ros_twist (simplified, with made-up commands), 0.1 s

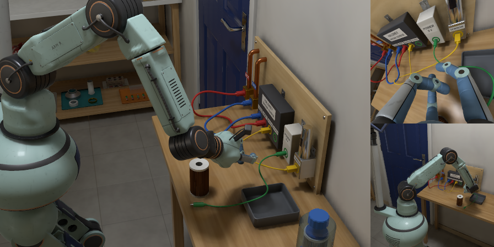R 493 -321 119, 78 31 -54, -28 -60 -75, 24, tips 0 26 111, 15 8 147, -15 8 147. Base. Camera -37 -1307 920, 28 80 -53, 93 -35 -3

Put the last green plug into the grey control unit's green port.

twist: {linear: {x: -0.081, y: -0.027, z: 0.001}, angular: {x: -0.38, y: -0.09, z: 1.04}}
gripper: {position: 0.025}
thumb: {thumb_x: 0.000, thumb_y: 0.000, thumb_z: 0.000}
index: {index_x: 0.000, index_y: 0.000, index_z: 0.000}
middle: {middle_x: 0.000, middle_y: 0.000, middle_z: 0.000}
cmd_vel: {linear: {x: 0.000, y: 0.000}, angular: {z: 0.00}}
